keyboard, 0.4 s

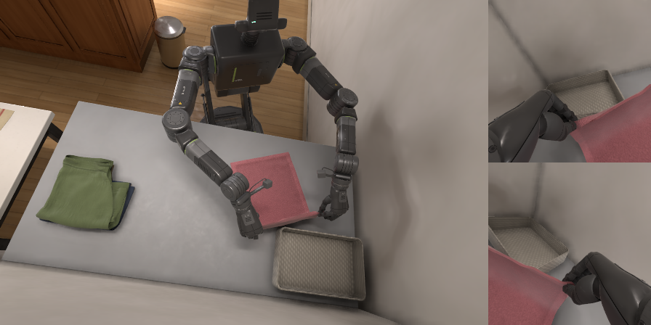R 160 883 94, 30 95 -8, 27 -17 -95, 0, tips 15 41 124, 22 52 126, 2 49 124, -13 47 122, -27 49 109. L 412 884 154, -22 95 -22, -23 16 96, 0, tips 15 -41 124, 22 -51 126, 3 -51 126, -12 -47 122, -28 -49 109. Base. Camera 1039, 11 92 37, 99 -12 0

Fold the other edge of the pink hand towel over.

R> a2 f3 w11 k1 L> a2 f2 w11 k1
